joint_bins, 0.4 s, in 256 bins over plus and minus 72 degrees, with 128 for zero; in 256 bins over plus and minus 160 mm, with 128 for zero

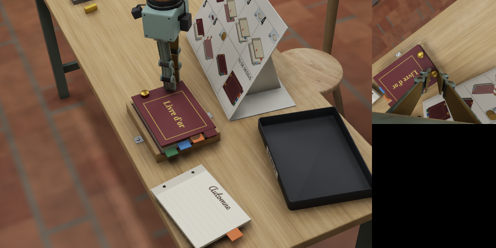R joints 31 49 85 0 46 -168, 793 -464 90, 0 0 -100, -68 -73 0, 22. Torso joints 167. Camera 1245 753 1130, -27 -68 -68, -91 41 -5

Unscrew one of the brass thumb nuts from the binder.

128 128 128 128 128 128 46 128
